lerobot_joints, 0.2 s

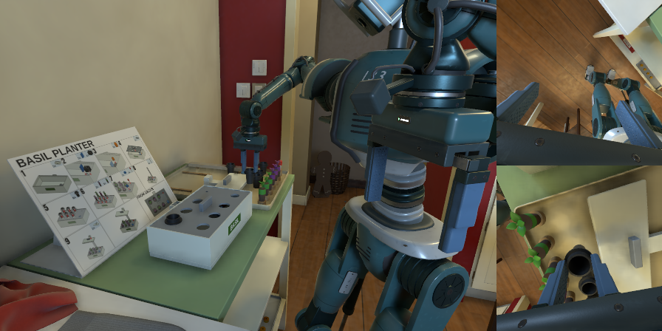R joints 46 109 -71 134 83 -64 -26, 242 -413 112, 1 0 -100, 83 -56 1, 34. L joints 98 91 -70 139 113 -108 51, 252 330 293, 0 -1 -100, 0 -100 1, 110. Torso joints 475. Base. Camera 507 589 447, -24 -92 -30, -97 25 0
{"right_j1.pos": 46.1, "right_j2.pos": 108.6, "right_j3.pos": -70.7, "right_j4.pos": 134.2, "right_j5.pos": 82.9, "right_j6.pos": -64.4, "right_j7.pos": -26.4, "right_grip.pos": 31, "left_j1.pos": 98.4, "left_j2.pos": 91.1, "left_j3.pos": -69.8, "left_j4.pos": 138.6, "left_j5.pos": 112.5, "left_j6.pos": -108.2, "left_j7.pos": 51.3, "left_grip.pos": 100, "t1.pos": 474.6, "forward.pos": 0.0, "left.pos": 0.0, "turn_left.pos": 0.0}

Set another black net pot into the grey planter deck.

{"right_j1.pos": 48.5, "right_j2.pos": 102.3, "right_j3.pos": -62.1, "right_j4.pos": 136.5, "right_j5.pos": 86.1, "right_j6.pos": -75.1, "right_j7.pos": -19.2, "right_grip.pos": 28, "left_j1.pos": 98.4, "left_j2.pos": 91.0, "left_j3.pos": -69.9, "left_j4.pos": 138.5, "left_j5.pos": 112.5, "left_j6.pos": -108.2, "left_j7.pos": 51.3, "left_grip.pos": 100, "t1.pos": 474.5, "forward.pos": 0.1, "left.pos": 0.0, "turn_left.pos": 0.0}
